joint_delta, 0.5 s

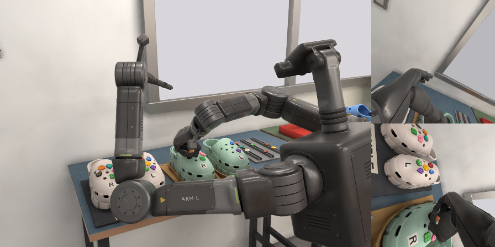R joints 122 -11 -88 84 60 -99 57, 514 141 106, 22 -42 -88, 91 42 3, 0, tips 17 40 107, 19 52 108, 6 44 74, -10 40 66, -21 39 60. L joints 91 47 -14 99 82 -82 76, 565 232 359, 21 -90 -38, -98 -21 -3, 96, tips 15 12 123, 21 -106 124, 4 -106 125, -13 -107 122, -28 -104 102. Torso joints 122. Base. Camera -279 761 509, 76 -58 -27, -61 -79 -3

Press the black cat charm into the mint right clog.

R477519482522482512511500t504522483i505479483m500500495r500501496l501501496 L501497497495498501497500 B500500500
